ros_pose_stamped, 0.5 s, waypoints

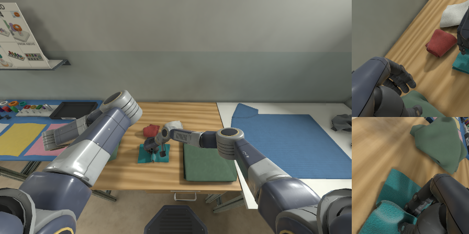R 463 155 144, 0 3 -100, 2 100 3, 6, tips 15 24 124, 21 44 123, 5 45 124, -12 47 122, -28 86 110. L 461 368 294, 8 -3 -100, -90 42 -9, 30, tips 14 -25 124, 21 -69 125, 4 -69 125, -13 -70 122, -28 -72 109. Base. Head 0 49. Camera 113 2 887, 66 0 -75, 0 -100 0
right_pose: {position: {x: 0.4630, y: 0.1551, z: 0.1438}, orientation: {x: 0.008, y: 1.000, z: 0.017, w: 0.000}}
right_gripper: {position: 0.0057}
right_thumb: {thumb_x: 0.0153, thumb_y: 0.0239, thumb_z: 0.1235}
right_index: {index_x: 0.0209, index_y: 0.0439, index_z: 0.1233}
right_middle: {middle_x: 0.0049, middle_y: 0.0454, middle_z: 0.1240}
right_ring: {ring_x: -0.0122, ring_y: 0.0466, ring_z: 0.1215}
right_little: {little_x: -0.0278, little_y: 0.0856, little_z: 0.1097}
left_pose: {position: {x: 0.4612, y: 0.3677, z: 0.2942}, orientation: {x: -0.538, y: 0.842, z: -0.035, w: 0.025}}
left_gripper: {position: 0.0295}
left_thumb: {thumb_x: 0.0145, thumb_y: -0.0245, thumb_z: 0.1239}
left_index: {index_x: 0.0211, index_y: -0.0692, index_z: 0.1253}
left_middle: {middle_x: 0.0036, middle_y: -0.0689, middle_z: 0.1249}
left_ring: {ring_x: -0.0127, ring_y: -0.0700, ring_z: 0.1217}
left_little: {little_x: -0.0279, little_y: -0.0720, little_z: 0.1094}
base: {forward: 0.0000, left: 0.0000, turn_left: 0.000}
head: {pan: 0.002, tilt: 0.852}

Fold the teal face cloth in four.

right_pose: {position: {x: 0.4622, y: 0.1562, z: 0.1803}, orientation: {x: 0.009, y: 1.000, z: 0.018, w: 0.000}}
right_gripper: {position: 0.0000}
right_thumb: {thumb_x: 0.0183, thumb_y: 0.0579, thumb_z: 0.1106}
right_index: {index_x: 0.0183, index_y: 0.0292, index_z: 0.1154}
right_middle: {middle_x: 0.0051, middle_y: 0.0381, middle_z: 0.1197}
right_ring: {ring_x: -0.0123, ring_y: 0.0467, ring_z: 0.1216}
right_little: {little_x: -0.0278, little_y: 0.0857, little_z: 0.1097}
left_pose: {position: {x: 0.4606, y: 0.3676, z: 0.2946}, orientation: {x: -0.538, y: 0.842, z: -0.035, w: 0.026}}
left_gripper: {position: 0.0298}
left_thumb: {thumb_x: 0.0146, thumb_y: -0.0243, thumb_z: 0.1239}
left_index: {index_x: 0.0211, index_y: -0.0693, index_z: 0.1253}
left_middle: {middle_x: 0.0037, middle_y: -0.0690, middle_z: 0.1248}
left_ring: {ring_x: -0.0126, ring_y: -0.0701, ring_z: 0.1217}
left_little: {little_x: -0.0279, little_y: -0.0722, little_z: 0.1094}
head: {pan: 0.001, tilt: 0.852}
